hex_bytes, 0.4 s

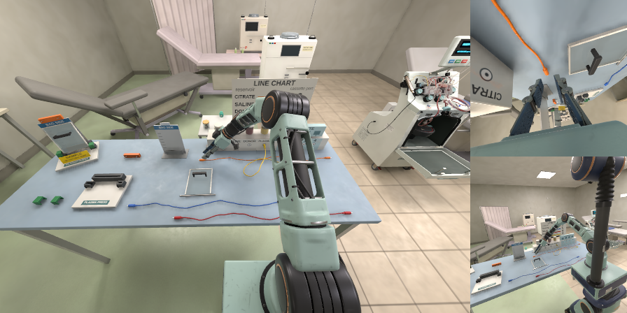R -162 612 623, -66 75 1, 0 0 -100, 30. Base. Camera 675, 0 71 70, 100 0 0

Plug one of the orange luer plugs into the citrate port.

81C8088697CB8017D5C83800800800
